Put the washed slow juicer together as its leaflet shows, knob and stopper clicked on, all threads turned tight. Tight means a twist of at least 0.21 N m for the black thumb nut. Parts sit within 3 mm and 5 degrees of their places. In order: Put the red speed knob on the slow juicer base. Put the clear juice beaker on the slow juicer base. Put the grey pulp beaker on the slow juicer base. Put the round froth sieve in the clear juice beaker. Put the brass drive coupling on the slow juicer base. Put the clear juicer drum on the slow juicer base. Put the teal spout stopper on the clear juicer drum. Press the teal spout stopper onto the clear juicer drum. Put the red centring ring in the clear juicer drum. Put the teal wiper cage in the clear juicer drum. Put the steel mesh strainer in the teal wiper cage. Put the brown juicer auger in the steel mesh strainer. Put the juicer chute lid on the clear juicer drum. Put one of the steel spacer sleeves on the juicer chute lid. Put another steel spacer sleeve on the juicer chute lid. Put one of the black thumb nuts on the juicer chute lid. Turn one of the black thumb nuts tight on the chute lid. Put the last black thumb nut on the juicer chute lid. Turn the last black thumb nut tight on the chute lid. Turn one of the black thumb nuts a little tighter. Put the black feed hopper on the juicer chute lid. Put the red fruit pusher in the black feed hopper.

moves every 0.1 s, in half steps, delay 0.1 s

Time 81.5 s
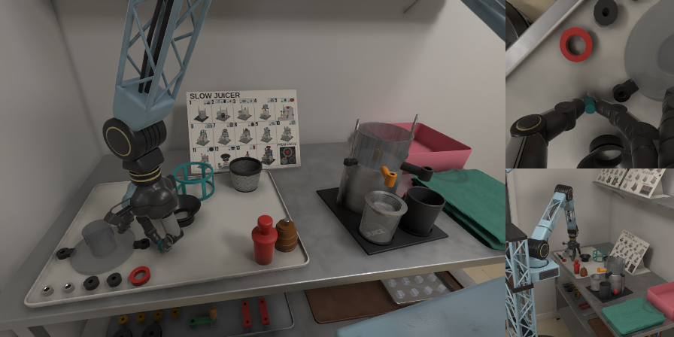C531 R450620362500600500415500552012t500482675i530610669m500517678r470611667e510456333

Rt500509497m500482493r500493504
R502492499i500501500m500481492r500493504
R502480499i500501499r500492504
R508460500
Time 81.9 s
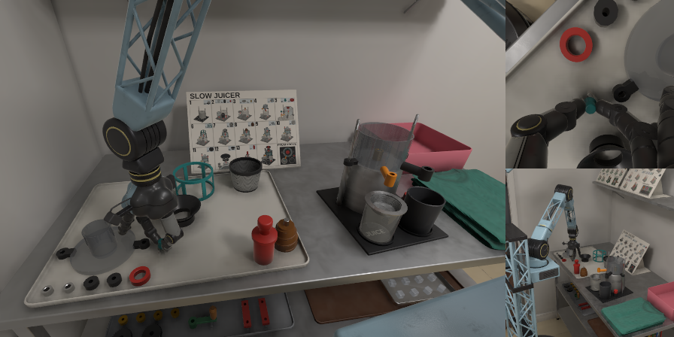C531 R450620362500600500415500552011t500483675i530607671m500517678r470602672e510456333

R521442502t500509496i500498501r500495502
R545432506i500495503
R574432511
R597440514
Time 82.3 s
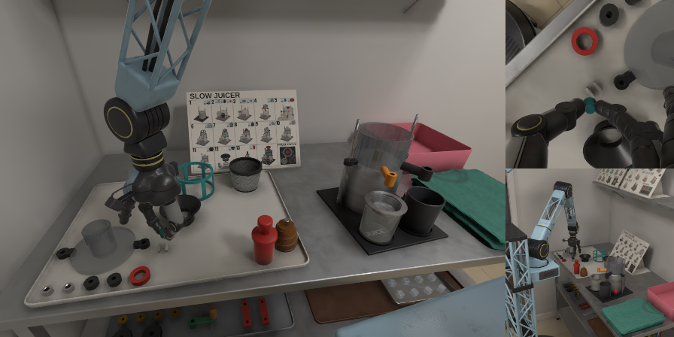C531 R454609362500600500415500552010t500482675i530606671m500516678r470595675e517448330

R608450516i500497502r500499501
R613458516
R614464516
R616468515i500500499
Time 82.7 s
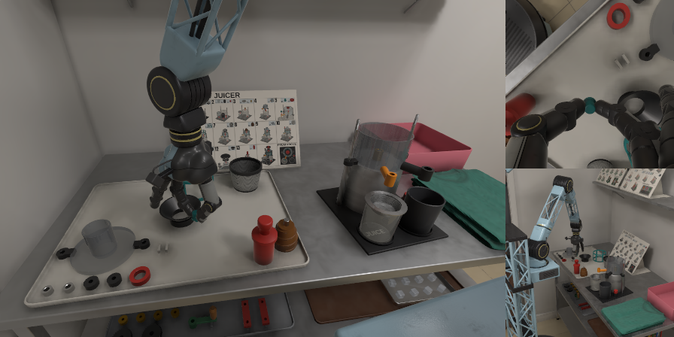C531 R475599365499600501415499552010t500482675i530602674m500516678r470595676e533436328

R614468516
R614468516i500500499
R614468516499502498500i500496502
R616470515i500494503
